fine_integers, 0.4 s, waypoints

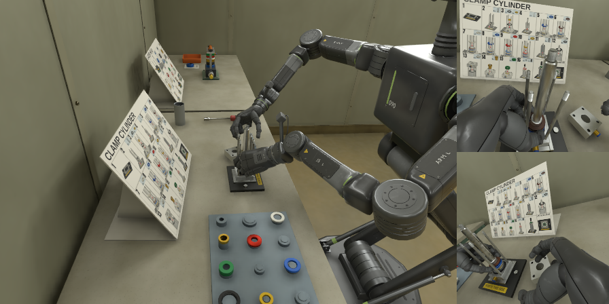R 512 -186 83, 0 85 -53, 100 0 0, 60, tips 15 9 124, 24 84 125, 6 84 125, -10 40 66, -22 39 59. L 544 -28 61, 14 -66 -74, -98 -20 0, 20, tips 15 -22 124, 15 -71 126, 6 -44 68, -10 -41 61, -21 -40 55. Base. Camera 678 780 614, -8 -85 -53, -100 8 2
51160,-18641,8254,-16086,-16087,-8914,5961,1502,933,12440,2377,8406,12543,643,8382,12510,-961,4028,6581,-2161,3869,5943,54368,-2827,6132,19912,-16310,7699,2009,1539,-2208,12420,1516,-7081,12563,641,-4354,6844,-960,-4109,6121,-2131,-4035,5530,0,0,0

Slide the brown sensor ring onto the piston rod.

51149,-18622,8281,-16091,-16089,-8906,5960,1508,854,12439,2379,8333,12543,645,8308,12508,-966,4109,6531,-2144,3871,5948,54336,-2846,5934,19914,-16291,7715,2383,1545,-1892,12425,1519,-7378,12560,635,-4359,6902,-972,-4035,6150,-2103,-4037,5533,1,-2,-1
